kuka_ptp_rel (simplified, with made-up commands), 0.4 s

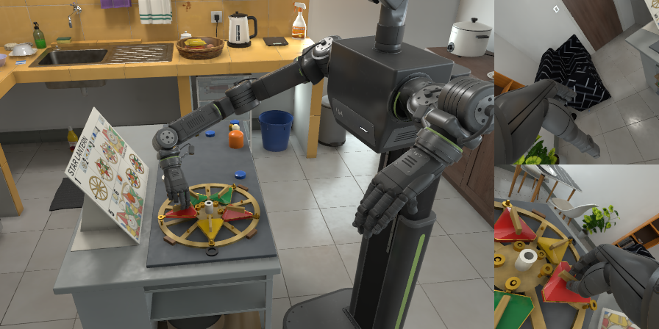R joints 54 33 -62 57 103 -71 -84, 558 -181 75, 0 6 -100, -3 100 6, 4, tips 13 31 104, 20 47 105, 5 47 105, -9 36 47, -18 35 42. L joints 56 119 -39 124 105 -61 16, 358 432 426, 0 0 -100, -100 0 0, 81, tips 13 10 103, 18 -89 104, 3 -90 105, -11 -90 102, -24 -88 86. Torso joints 853. Base. Camera 740 825 830, -31 -80 -52, -93 36 0

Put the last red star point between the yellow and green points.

R: PTP_REL {A1 -0.50, A2 -0.26, A3 0.09, A4 -0.89, A5 0.02, A6 0.21, A7 -0.99}
R: GRIP(0.0)
R: SET_thumb({thumb_x -1.6, thumb_y -0.4, thumb_z 1.0})
